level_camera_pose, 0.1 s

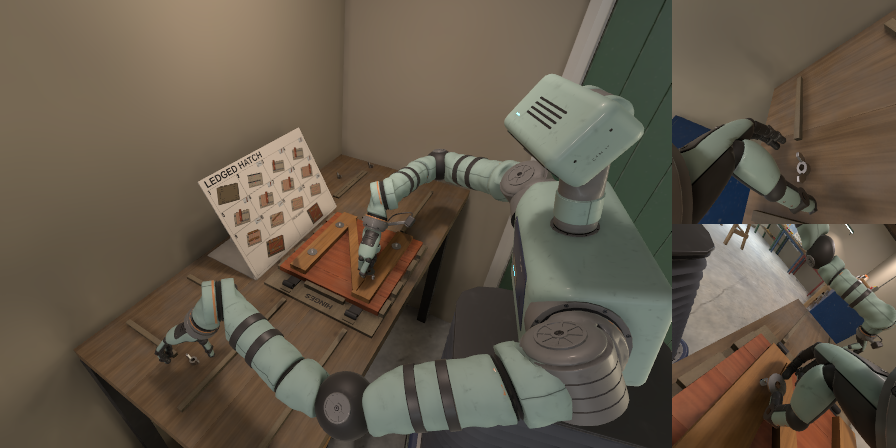R 90 650 661, 0 100 1, -49 1 -87, 12, tips 15 22 91, 15 55 92, 6 38 53. L -302 678 438, 0 100 0, 100 0 8, 74, tips 12 4 104, 18 -82 105, 3 -83 105. Base. Camera 713, 1 60 80, 100 -1 0
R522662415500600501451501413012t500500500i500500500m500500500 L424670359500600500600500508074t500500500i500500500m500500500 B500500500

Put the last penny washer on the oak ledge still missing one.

R525663414500600501451501413000t500504498i501495498 L425670359
